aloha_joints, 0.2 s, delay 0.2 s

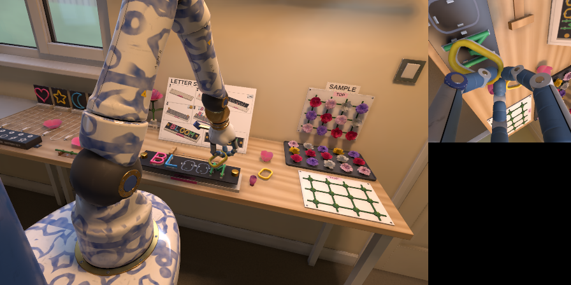R joints 17 20 -3 129 6 6 19, 491 -154 118, 41 -15 -90, 64 -66 40, 6, tips 0 -12 147, 9 5 146, -9 5 145. Torso joints 515. Base. Camera -229 -226 550, 87 14 -48, 20 -98 8
[0.300, 0.344, -0.047, 2.244, 0.101, 0.109, 0.327, 0.04, 0.000, -0.012, 0.147, 0.009, 0.005, 0.146, -0.009, 0.005, 0.145, 0.515, 0.000, 0.000, 0.000]

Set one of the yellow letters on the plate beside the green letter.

[0.290, 0.465, 0.062, 1.960, -0.043, 0.583, 0.097, 0.00, 0.000, 0.000, 0.140, 0.003, -0.004, 0.140, -0.002, -0.004, 0.140, 0.515, 0.000, 0.000, 0.000]
